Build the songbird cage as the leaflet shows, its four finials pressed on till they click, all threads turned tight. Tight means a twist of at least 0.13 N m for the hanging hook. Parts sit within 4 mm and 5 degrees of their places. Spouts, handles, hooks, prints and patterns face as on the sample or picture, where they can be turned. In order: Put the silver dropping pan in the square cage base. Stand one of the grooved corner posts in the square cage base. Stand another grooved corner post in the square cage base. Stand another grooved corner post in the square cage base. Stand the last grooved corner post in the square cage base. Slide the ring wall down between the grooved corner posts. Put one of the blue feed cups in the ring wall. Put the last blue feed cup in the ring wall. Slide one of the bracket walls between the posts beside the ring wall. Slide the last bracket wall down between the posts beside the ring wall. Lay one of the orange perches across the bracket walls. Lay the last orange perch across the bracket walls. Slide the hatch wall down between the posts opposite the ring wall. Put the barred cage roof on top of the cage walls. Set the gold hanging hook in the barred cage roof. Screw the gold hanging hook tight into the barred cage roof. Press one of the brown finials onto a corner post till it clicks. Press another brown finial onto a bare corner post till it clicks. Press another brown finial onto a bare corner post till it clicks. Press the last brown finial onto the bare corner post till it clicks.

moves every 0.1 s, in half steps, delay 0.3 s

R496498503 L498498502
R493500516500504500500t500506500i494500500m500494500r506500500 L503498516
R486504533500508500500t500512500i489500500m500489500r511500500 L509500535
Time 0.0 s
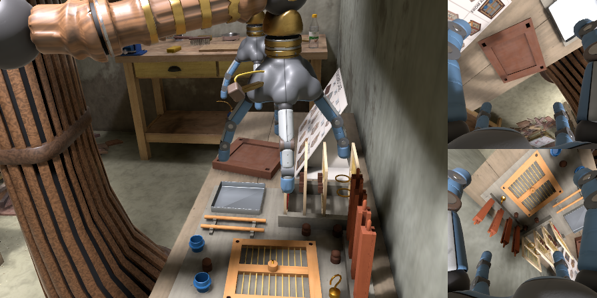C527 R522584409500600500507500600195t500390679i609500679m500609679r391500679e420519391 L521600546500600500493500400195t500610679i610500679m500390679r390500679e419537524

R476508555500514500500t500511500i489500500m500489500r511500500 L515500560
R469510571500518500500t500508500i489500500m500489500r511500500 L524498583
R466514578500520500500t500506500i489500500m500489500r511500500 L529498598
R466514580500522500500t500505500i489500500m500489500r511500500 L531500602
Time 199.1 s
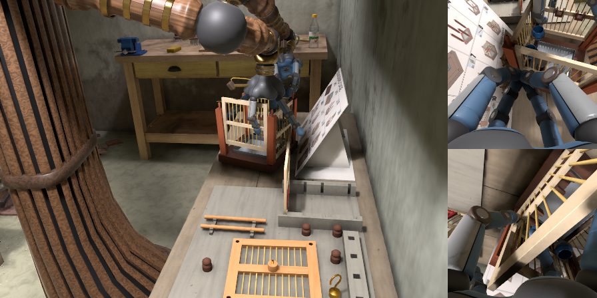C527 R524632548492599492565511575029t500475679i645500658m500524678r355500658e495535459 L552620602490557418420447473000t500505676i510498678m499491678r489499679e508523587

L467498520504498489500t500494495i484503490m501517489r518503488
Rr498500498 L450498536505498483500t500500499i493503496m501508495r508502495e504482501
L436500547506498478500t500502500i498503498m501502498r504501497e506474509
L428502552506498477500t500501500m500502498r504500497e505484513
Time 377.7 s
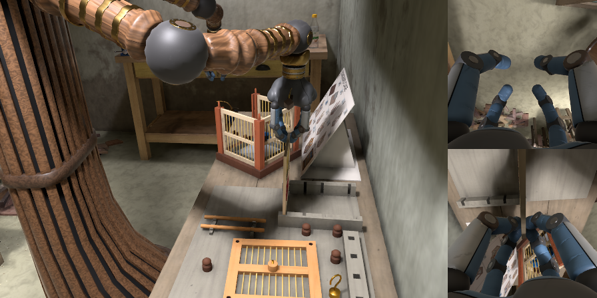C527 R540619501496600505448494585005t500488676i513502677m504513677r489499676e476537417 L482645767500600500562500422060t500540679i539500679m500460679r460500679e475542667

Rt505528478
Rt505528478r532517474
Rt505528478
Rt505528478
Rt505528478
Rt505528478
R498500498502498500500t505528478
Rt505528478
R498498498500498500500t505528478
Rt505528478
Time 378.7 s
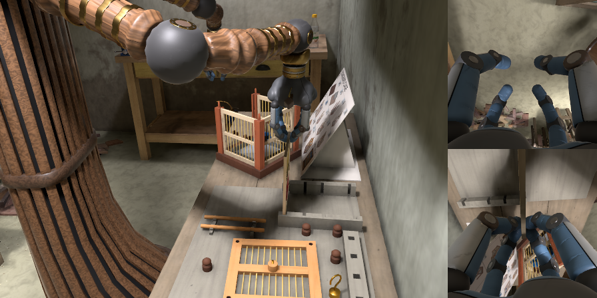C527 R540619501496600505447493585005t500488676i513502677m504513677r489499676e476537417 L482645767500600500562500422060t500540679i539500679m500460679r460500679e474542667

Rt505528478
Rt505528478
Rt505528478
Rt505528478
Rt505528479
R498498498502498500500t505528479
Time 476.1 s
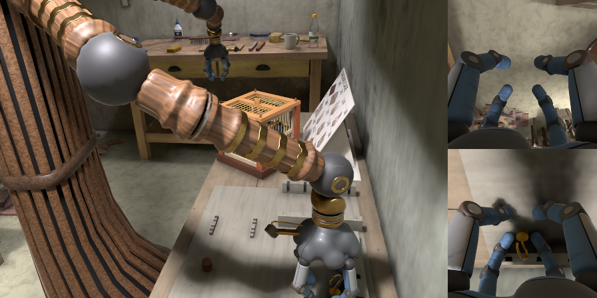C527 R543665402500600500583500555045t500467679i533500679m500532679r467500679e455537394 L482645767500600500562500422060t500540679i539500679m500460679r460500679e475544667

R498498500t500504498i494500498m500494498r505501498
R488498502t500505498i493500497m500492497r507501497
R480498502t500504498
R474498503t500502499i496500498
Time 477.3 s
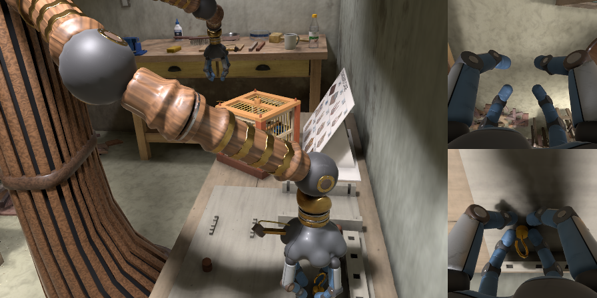C527 R537665404500600500583500555029t500476676i523500676m503525677r473497678e451535390 L482645767500600500562500422060t500540679i539500679m500460679r460500679e475544667

Rt500498501i503500501m497499499r501503499
Rt500494502i507500503m497505501r497503501
Rt500491502i510500503m497509501r493502501
Ri509500502m498508501r494502501
Ri505500501
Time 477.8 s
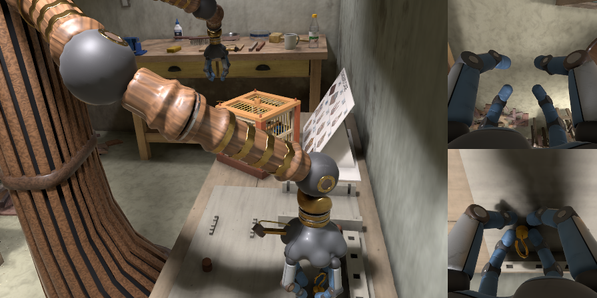C527 R537665403500600500583500555036t500472678i527500677m501528678r471499678e451535390 L482645767500600500562500422060t500540679i539500679m500460679r460500679e475544667

hold
hold
R500500498
R506500497
R513500495m500499500
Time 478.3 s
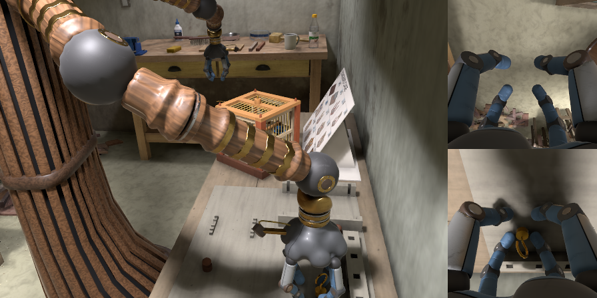C527 R537665403500600500583500555048t500466679i533500679m500534679r466500679e451535390 L482645767500600500562500422060t500540679i539500679m500460679r460500679e475544667

R517500495
R515500495
R507500497
hold
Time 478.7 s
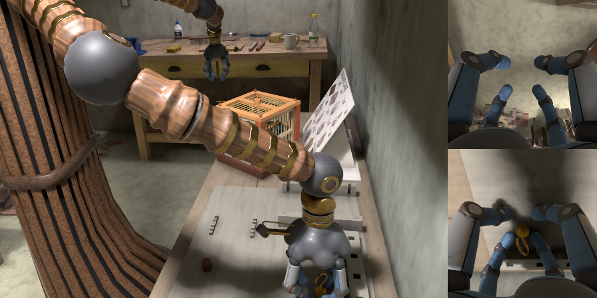C527 R540665403500600500583500555048t500466679i533500679m500534679r466500679e453536391 L482645767500600500562500422060t500540679i539500679m500460679r460500679e475544667

R498500498
Ri501500500
Rt500502500i497500500m500498500r502500500
R502500498t500508500i492500500m500492500r508500500
R506498497t500512500i488500500m500488500r512500500
Rt500512500i488500500m500488500r512500500
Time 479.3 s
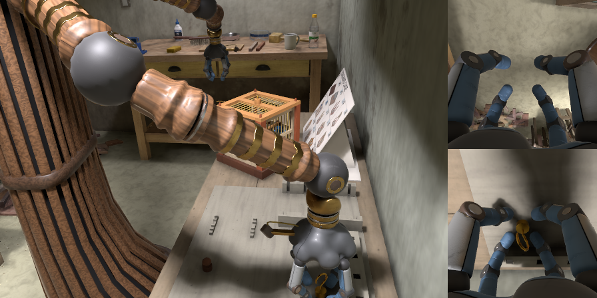C527 R541665402500600500583500555047t500466679i533500679m500533679r467500679e454537392 L482645767500600500562500422060t500540679i539500679m500460679r460500679e475544667

R500500500498498500500t500503500i497500499m500497499r503500499
Rt500505498i492500497m500492497r508500497
R498498498500500500500t500508496i487500494m500487494r513500494
Rt500511495i484500493m500485493r515500493
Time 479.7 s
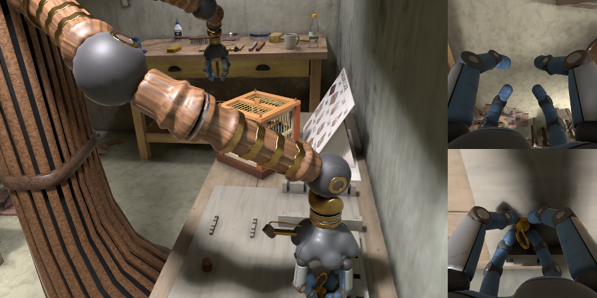C527 R542665402500600500583500555023t500479679i522500679m500522679r478500679e455537393 L482645767500600500562500422060t500540679i539500679m500460679r460500679e475544667

Ri486500493
hold
R498496498
R494482499
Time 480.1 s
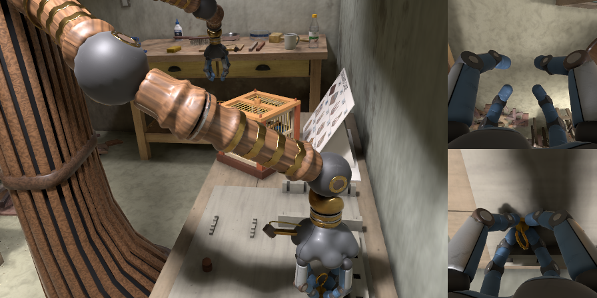C527 R542665402500600500583500556018t500481678i519500678m500519678r481500678e455537393 L482645767500600500562500422060t500540679i539500679m500460679r460500679e475544667

R492464501
R493444505500498500500e495460483
R494432511502492500500e499454482
R493444528502480500500
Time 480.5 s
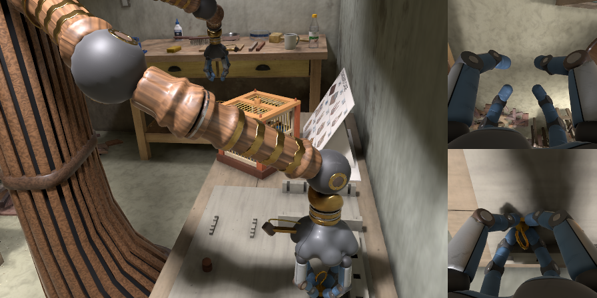C527 R541661402500600499583500556018t500481678i519500678m500519678r481500678e453534391 L482645767500600500562500422060t500540679i539500679m500460679r460500679e475544667

R493466548500468500500
R492476556500464500500
R492478556500464502500
R492476554500464502500e518482509
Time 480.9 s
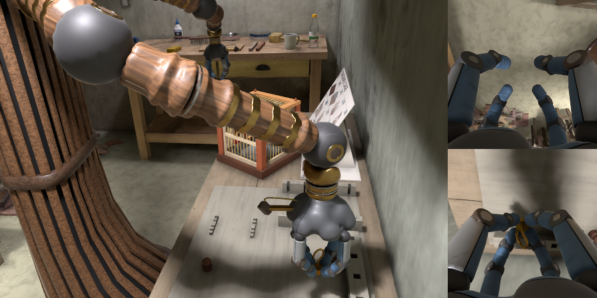C527 R540650409501600500574500567018t500481678i519500678m500519678r481500678e452526387 L481645767500600500562500422060t500540679i539500679m500460679r460500679e475544667

R492476556502464500500e520480508
R490476557502464500500e518482509
R490478555500464500500e518486511
R492476554500464500500e521486512
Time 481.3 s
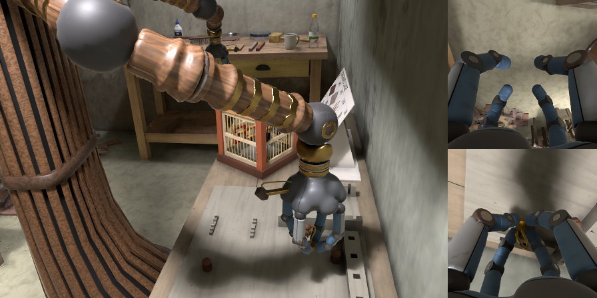C527 R539645421500600500553500585018t500481678i519500678m500519678r481500678e455521388 L482645767500600500562500422060t500540679i539500679m500460679r460500679e475544667

R490478557502464502500e523486514
R492476556502464502500e521490514
R492476554500464500500e521488514
R490478555500464500500e523486516
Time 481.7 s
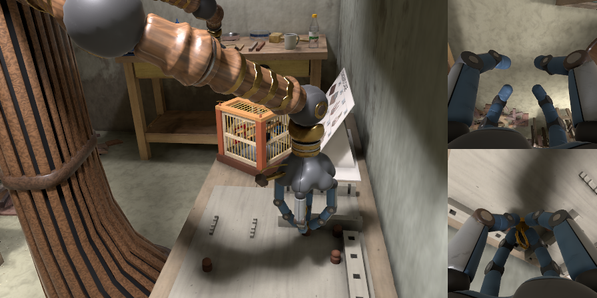C527 R537640434500600500528500596018t500481678i519500678m500519678r481500678e458517389 L482645767500600500562500422060t500540679i539500679m500460679r460500679e475544667

R490478555500464500500
R492476554500464500500
R492476556502464500500
R492476556502464502500
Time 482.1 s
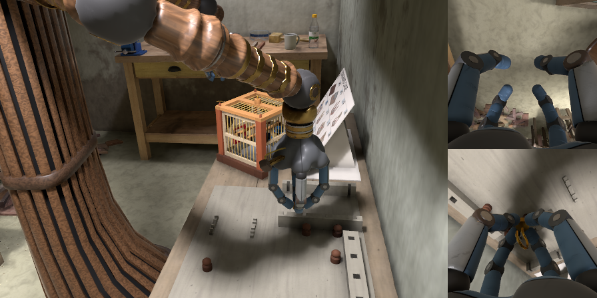C527 R536634448500600499497501600018t500481678i519500678m500519678r481500678e462513392 L482645767500600500562500422060t500540679i539500679m500460679r460500679e475544667

R492476554500464502500e527484523
R492476554500464500500e532482529
R490476555500464500500e527488525
R490478557502464500500e525492524
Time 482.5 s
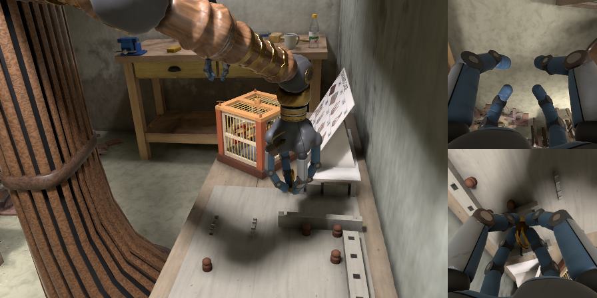C527 R534629460500600500470500595018t500481678i519500678m500519678r481500678e467510396 L482645767500600500562500422060t500540679i539500679m500460679r460500679e475544667

R492478554502464500500e528488527
R490476555500464500500
R490474555500464500500
R490476557502464500500
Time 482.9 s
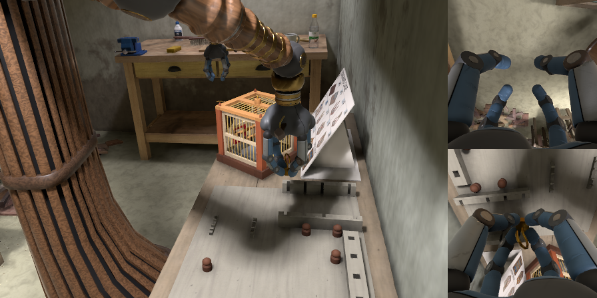C527 R533625472500600500447500585018t500481678i519500678m500519678r481500678e472507401 L482645767500600500562500422060t500540679i539500679m500460679r460500679e475544667

R492478554502464500500
R492476554500464500500e529486535
R490476555500464500500
R490476557500464500500
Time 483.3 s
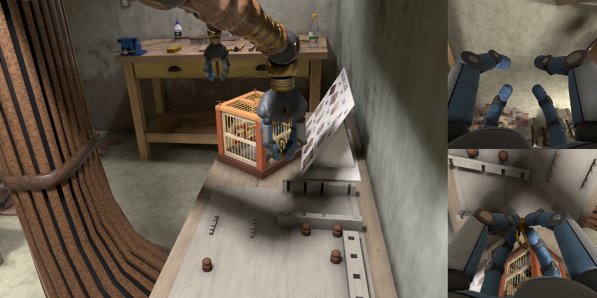C527 R532620484500600500426500567018t500481678i519500678m500519678r481500678e477504406 L482645767500600500562500422060t500540679i539500679m500460679r460500679e475544667

R492478556500464500500
R492476554500464500500e528490540
R490476555500464500500e528490542
R490476555502464500500e523492538
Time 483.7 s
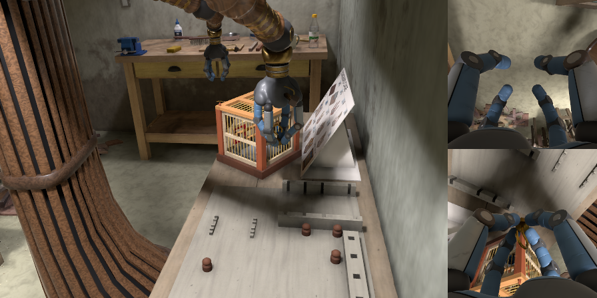C527 R530616497500600500410500545018t500481678i519500678m500519678r481500678e483501414 L482645767500600500562500422060t500540679i539500679m500460679r460500679e475544667

R492476554502464500500e524490540
R492476554500464500500
R490476555500464500500
R490480555500464500500
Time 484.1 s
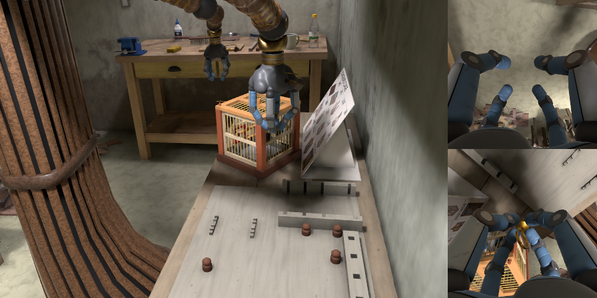C527 R529611509500600500402500518018t500481678i519500678m500519678r481500678e488498422 L482645767500600500562500422060t500540679i539500679m500460679r460500679e475543667

R492482554500464500500
R492486554502464500500e521502547
R490488555502464500500e519500549
R490488555500464500500e520502551 Le498504502
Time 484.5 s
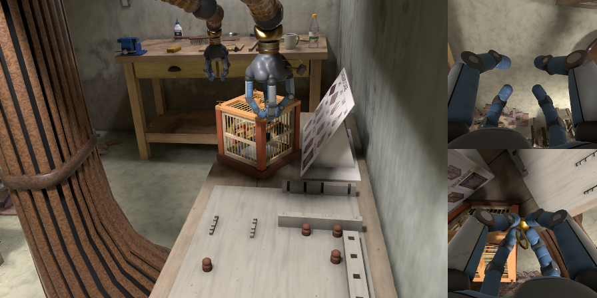C527 R527606522500600500400500490018t500481678i519500678m500519678r481500678e492497431 L482645767500600500562500422060t500540679i539500679m500460679r460500679e475543667

R490488557500464500500e520506553
R492488554502464500500e517504550
R490494553500464500500e515506550
R492490554500464500500e516506552
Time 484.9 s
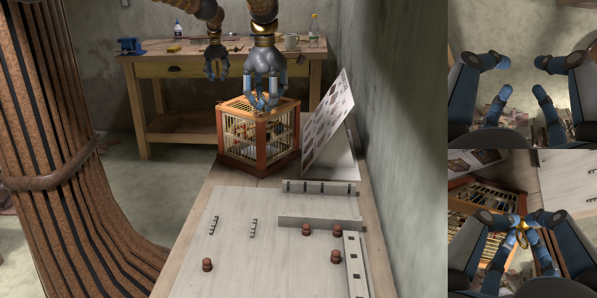C527 R526604534500600500407500463018t500481678i519500678m500519678r481500678e496496441 L482645767500600500562500422060t500540679i539500679m500460679r460500679e476543667

R492488554502464500500e514504552 Le495498505
R490490555502464500500
R488492553500464500500t500508496i486499492
R492488554500464498500
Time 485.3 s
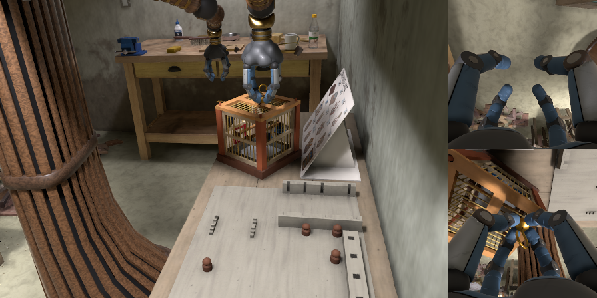C527 R525602547500600500421500439018t500481678i519500678m500519678r481500678e499496451 L482645767500600500562500422060t500540679i539500679m500460679r460500679e476543667

R492492552502464498500e510506555
R491492550502466500500e508504553 Le493502505
R492494544502472500500e507508550
R491510530500480500500e503516536 Le498510502
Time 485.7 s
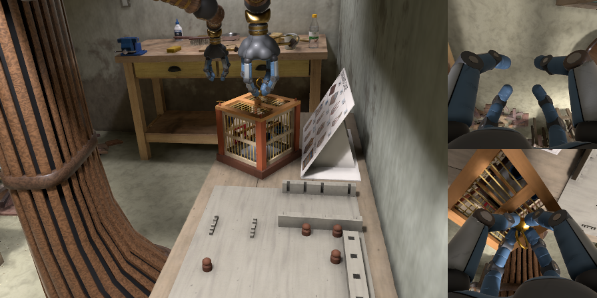C527 R523601559500600500440500420018t500481678i519500678m500519678r481500678e501498462 L482645767500600500562500422060t500540679i539500679m500460679r460500679e475543667

R497516515502490498500
R496518503502496500500
hold
R495498497500500500500
